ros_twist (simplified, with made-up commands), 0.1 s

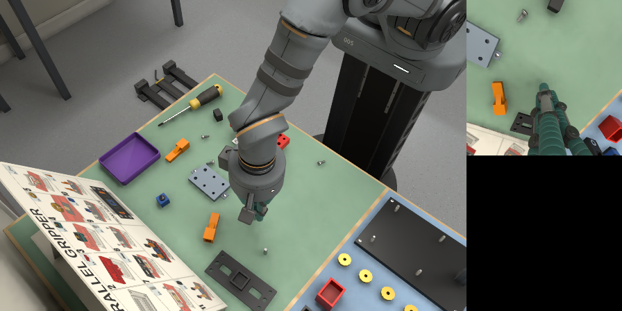R 551 50 50, 1 0 -100, -96 28 -1, 6. Base. Camera 840 297 809, -40 -42 -82, -69 72 -3

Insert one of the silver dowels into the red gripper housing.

twist: {linear: {x: -0.208, y: -0.094, z: 0.070}, angular: {x: -0.02, y: 0.04, z: -0.36}}
gripper: {position: 0.000}
cmd_vel: {linear: {x: 0.000, y: 0.000}, angular: {z: 0.00}}
